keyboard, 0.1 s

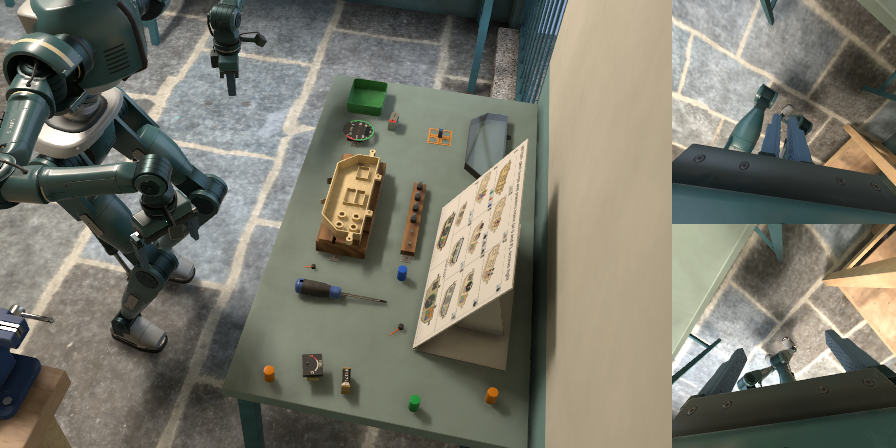R -310 1111 941, 0 100 1, -73 1 -69, 110. L -242 1138 1518, 0 100 0, 9 0 -100, 10. Base. Camera 1256, 2 74 68, 100 -3 0

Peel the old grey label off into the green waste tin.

B 17 -11 0.3
